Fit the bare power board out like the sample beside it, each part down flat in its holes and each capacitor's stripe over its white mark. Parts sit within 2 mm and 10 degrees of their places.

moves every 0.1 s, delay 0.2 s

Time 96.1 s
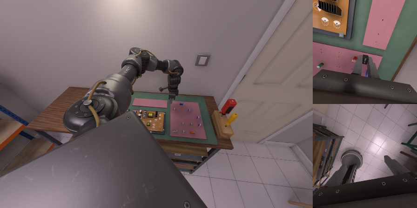C546 R647579202500600500559500419110e610493153 L524653398500600501510499599015e468557382 E554547

L442501452
L443501453
L443501454
L445501455
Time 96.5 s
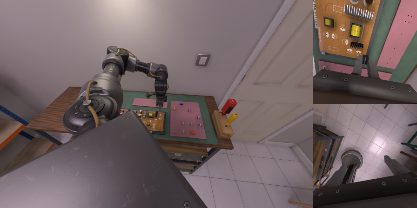C546 R647579202500600500559500419110e610493153 L501652380501600501510499599015e443558380 E554547

L447501457
L453504461
L461507467
L472512476
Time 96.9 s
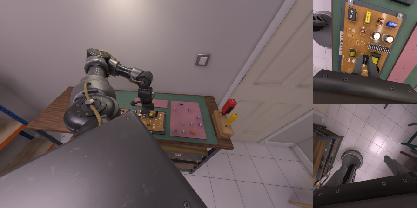C546 R647579202500600500559500419110e610493153 L480653362500600501510499599015e424558373 E554547

L482516485
L491518493
L497515498
L500509500
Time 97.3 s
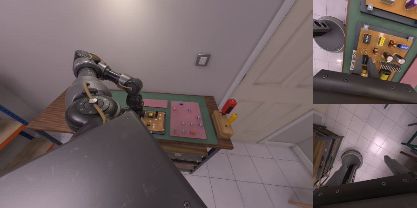C546 R647579202500600500559500419110e610493153 L469659353500600500510500599015e419559370 E554547

hold
hold
hold
L500501500
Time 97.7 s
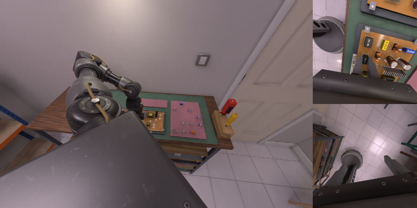C546 R647579202500600500559500419110e610493153 L469661353500600500510500599015e420559370 E554547

L500503500
L499506500
L499508500
L500506500
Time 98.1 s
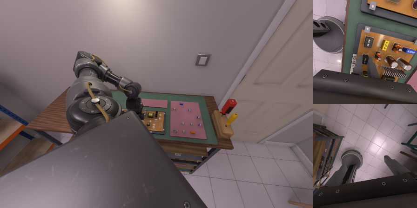C546 R647579202500600500559500419110e610493153 L469662353500600500510500599015e420560370 E554547

hold
hold
L500500500500500500510
L500500500500500500506
hold
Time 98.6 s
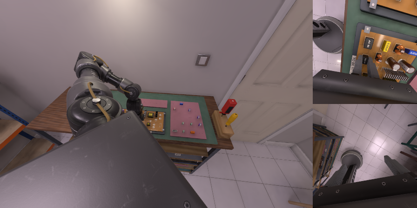C546 R647579202500600500559500419110e610493153 L469664354500600500510500599015e421560371 E554547

hold
L500495500
L501486500500501500500
L507480504500508500500
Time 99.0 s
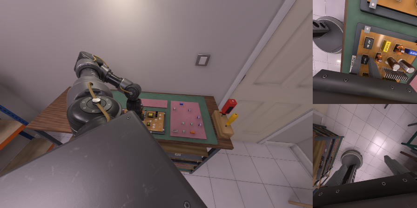C546 R647579202500600500559500419110e610493153 L469664353500600500510500599021e420560371 E554547

L517481511500518500500
L528486518500530500500e524497512
L539492525500540500500
L545496531500547500503
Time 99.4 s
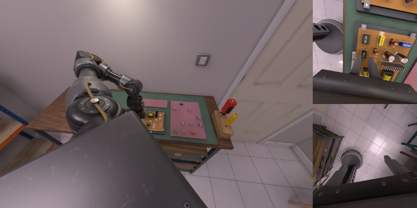C546 R647579202500600500559500419110e610493153 L475656357500600500532500595021e424559372 E554547

L548499531500551501500
L548499531501552500500
L549499531501552500500e547497513
L548500531500552500500
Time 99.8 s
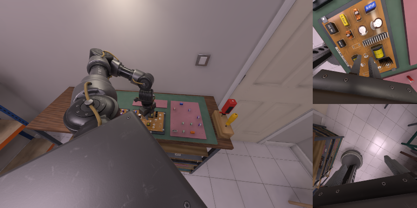C546 R647579202500600500559500419110e610493153 L493655369500600500585500553024e440559379 E554547

L549499532500553500500
L548500532500553500500
L548500532501552499500
L549500532501552499500e551495500
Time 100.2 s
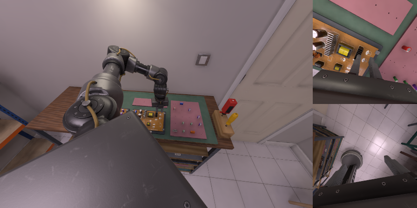C546 R647578202500600500559500419110e609493153 L513654382499600499599500485024e459557382 E554547

L549499532501553499500e554494498
L548499531501552500500e557493494
L547500530501551500500
L545501529500548500500
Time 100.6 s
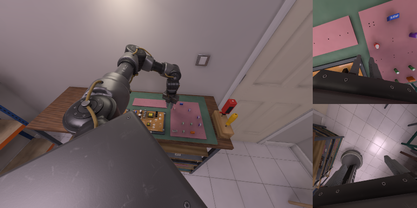C546 R647579202500600500559500419110e610493153 L532655395500600500565500424024e481556381 E554547

L540502527500543499500
L533505523501537499500
L525508518501530500500e540518482
L517511512501521500500e530521485
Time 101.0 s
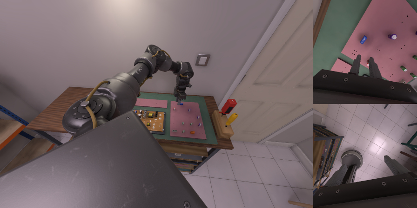C546 R647579202500600500559500419110e610493153 L547656404500600499516499401024e502557375 E554547

L510512507500511500500e520519488
L504509504501504500500e509512493
L500505501
L499501500
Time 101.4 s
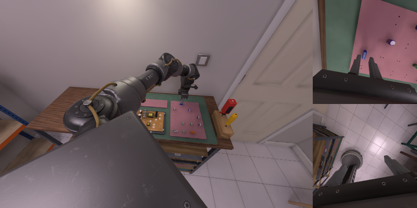C546 R647579202500600500559500419110e609493153 L553659409500600500491500400024e512564370 E554547

hold
hold
L500508500
L500515500
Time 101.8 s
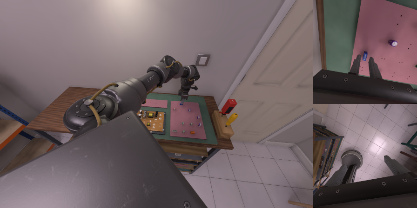C546 R647579202500600500559500419110e610493153 L553661409500600500490500400024e512565370 E554547

L500516500
L501510501
L500505500
hold
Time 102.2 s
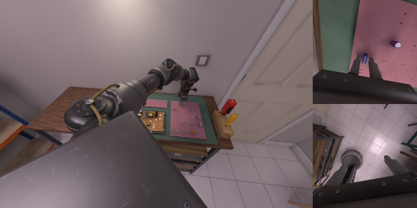C546 R647579202500600500559500419110e610493153 L553666409500600500490500400024e514569368 E554547

hold
L500499500500500500476
hold
hold
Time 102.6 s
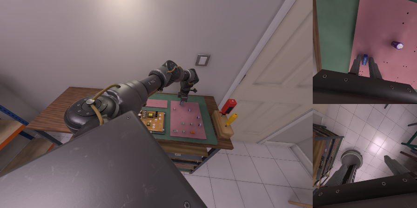C546 R647579202500600500559500419110e610493153 L553666409500600500490500400024e514569368 E554547

hold
hold
hold
hold
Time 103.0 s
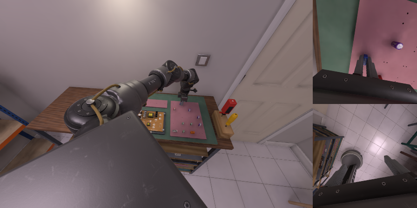C546 R647579202500600500559500419110e610493153 L553666409500600500490500400010e514569368 E554547

hold
L499488500
L497477499500499500500
L489468494500494500500
L477469486499487500500
L461475476499478499500
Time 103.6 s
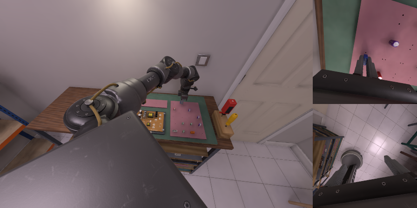C546 R647579202500600500559500419110e609493153 L551657407500600501495501400010e508563372 E554547

L447484468499470499500
L438493463500465500500
L436497462499463500500e427498511
L435500460499462500500
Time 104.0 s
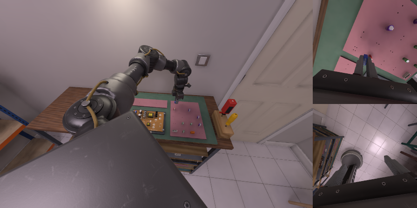C546 R647579202500600500559500419110e610493153 L534652397501600501529501404010e481556381 E554547

L436500460499461500500
L436501460499462501500
L435501460499462501500
L437502462499463500500
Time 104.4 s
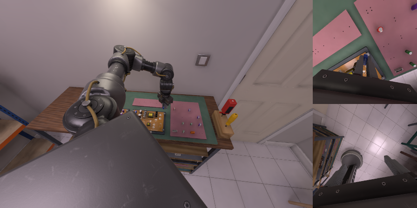C546 R647579202500600500559500419110e610493153 L508651382500600501573500431010e453557382 E554547

L441502464499465500500
L447505468499470500500
L457507473499475501500
L470513481499482501500
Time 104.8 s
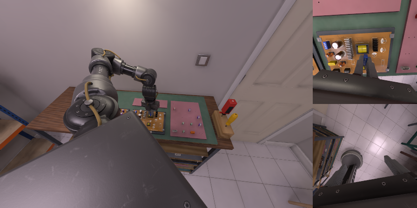C546 R647579202500600500559500419110e610493153 L486652367501600501596500472010e431558376 E554547

L482519488499489500500
L492520495
L497517499500498500500
hold
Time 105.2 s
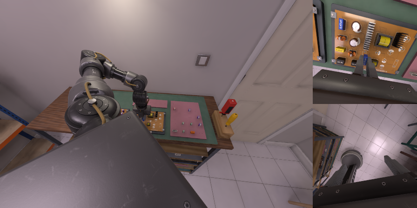C546 R647579202500600500559500419110e610493153 L477659362500600500599500490010e425559373 E554547

L500503500
hold
L500500500
hold
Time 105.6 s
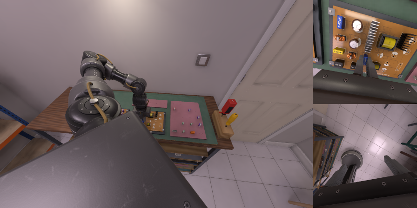C546 R647579202500600500559500419110e610493153 L476661362500600500600500490010e425560373 E554547

L500501500
L501502500500501500500
L501504500
L500507500
L499507500
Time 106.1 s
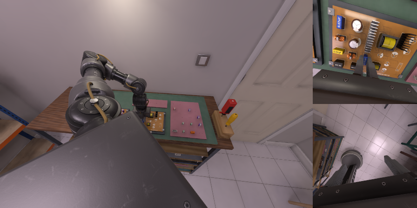C546 R647579202500600500559500419110e610493153 L477662362500600500599500489010e426560373 E554547

hold
L500501500
hold
hold
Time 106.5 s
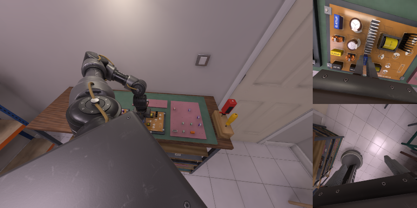C546 R647579202500600500559500419110e610493153 L477664362500600500599500490010e426561374 E554547

L500501500500500500510
L500501500500500500506
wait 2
L500494500
L500484499
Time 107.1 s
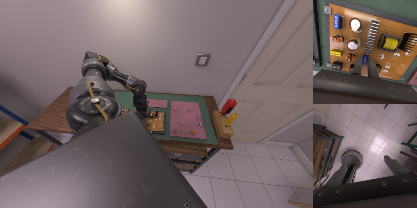C546 R647579202500600500559500419110e610493153 L477664362500600500599500490016e426561374 E554547

L504477499500502500500
L511478499500507500500
L525483499500516500500e523494511
L541488499500525500500e542496517
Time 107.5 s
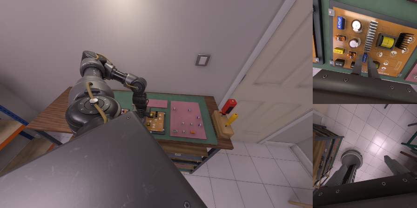C546 R647579202500600500559500419110e610493153 L478657362500600500599500486016e426559373 E554547

L555493499500534500509
L565497498500540501500
L569499497500543501500
L571499497500544500500
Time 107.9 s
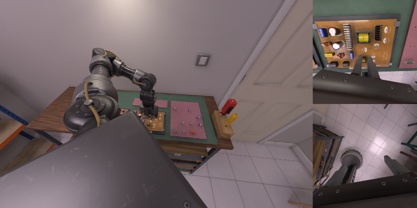C546 R647579202500600500559500419110e610493153 L498653361500600500584500446021e446559380 E554547

L569500497500544499500
L569500497500543499500e568498497
L564501498500540499500e563498493
L557503498500536500500e557498490
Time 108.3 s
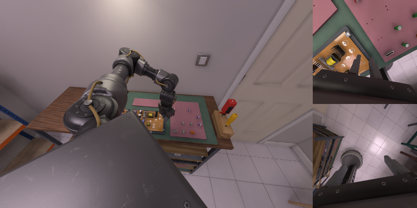C546 R647579202500600500559500419110e610493153 L525653360500600500539500408025e475559382 E554547

L546508498500529500500
L536512499501523499500
L523514499501515499500
L511514500500508499500
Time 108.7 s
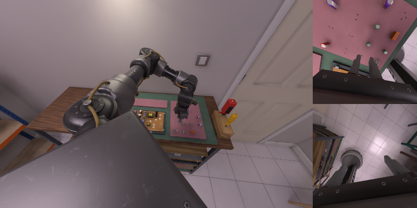C546 R647579202500600500559500419110e609493153 L544655360499600500500500400025e494560378 E554547

L504511500
hold
hold
hold
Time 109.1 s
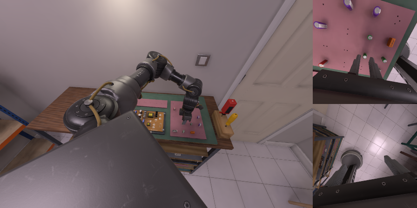C546 R647579202500600500559500419110e610493153 L548660359500600500490500401025e498563376 E554547

L500508500
L500516500
L499517500
L500510500
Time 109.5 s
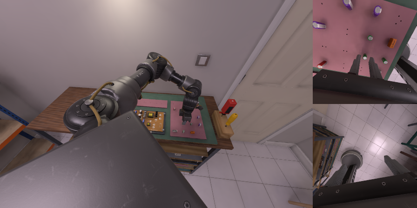C546 R647579202500600500559500419110e610493153 L548664360500600500490500400025e498565376 E554547

L500505500
hold
hold
L500499500500500500475
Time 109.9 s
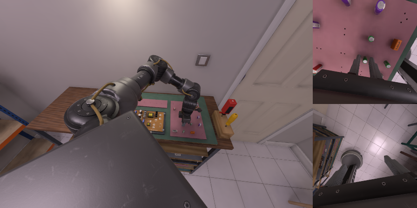C546 R647579202500600500559500419110e610493153 L548666360500600500490500401025e498566376 E554547

hold
hold
hold
hold
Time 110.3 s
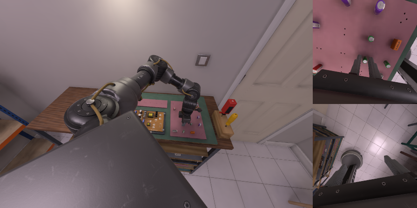C546 R647579202500600500559500419110e610493153 L548666360500600500490500401012e498566376 E554547

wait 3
L499490500
L496481500500498500500
L486475501500489500500
L472478502500479501500
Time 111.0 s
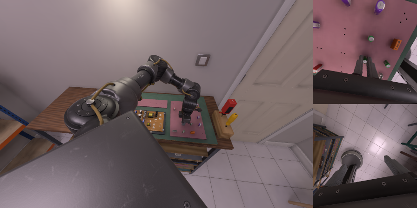C546 R647579202500600500559500419110e610493153 L548662360501600500491500400012e497564376 E554547

L456484504500468500500
L443491505500459500500
L436496506499453500500e440497509
L434499506499451500500
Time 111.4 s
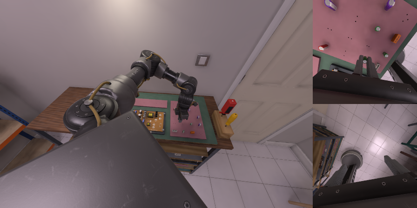C546 R647579202500600500559500419110e610493153 L535656361501600501523500403012e481561381 E554547

L435500505500452501500
L437500505500453501500
L444501504500458500500
L452504504500463500500
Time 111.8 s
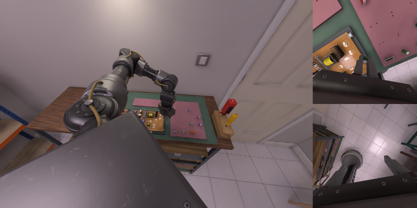C546 R647579202500600500559500419110e610493153 L507655363500600500583500444012e455561382 E554547

L461507503500470500500
L470509503499477501500
L482511502500487501500
L492511501500494500500
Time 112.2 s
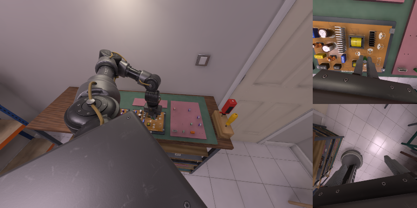C546 R647579202500600500559500419110e610493153 L491657364500600500598500481012e438561378 E554547

L498508500
hold
L500500500500500500500
hold
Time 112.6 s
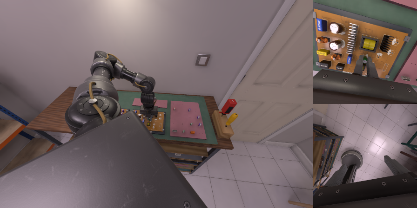C546 R647579202500600500559500419110e610493153 L488661365500600500600500490012e436562377 E554547

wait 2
L501501500
L501503500
L500506500
L499508500
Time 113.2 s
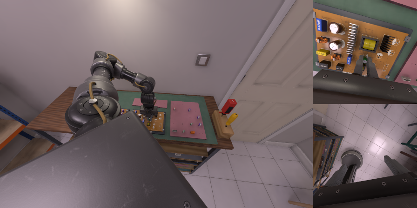C546 R647579202500600500559500419110e610493153 L488661365500600500600500490012e437562377 E554547

L499506500
hold
hold
L500500500500500500510
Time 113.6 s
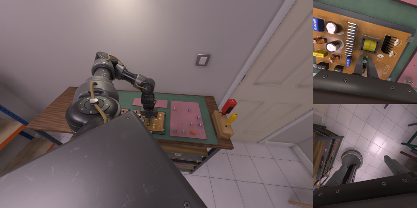C546 R647579202500600500559500419110e610493153 L488663365500600500600500490012e437563377 E554547

L500500500500500500506
hold
hold
L500494500
L500484500
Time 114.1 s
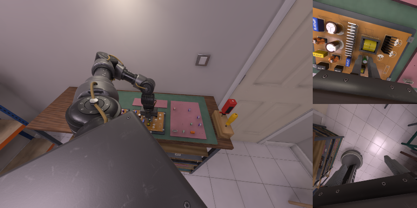C546 R647579202500600500559500419110e610493153 L488663365500600500600500490018e437563377 E554547

L504476498500497500500
L512476495500491500500e509489504
L525481491500481500500e527492508
L541488485500469500500e545497512
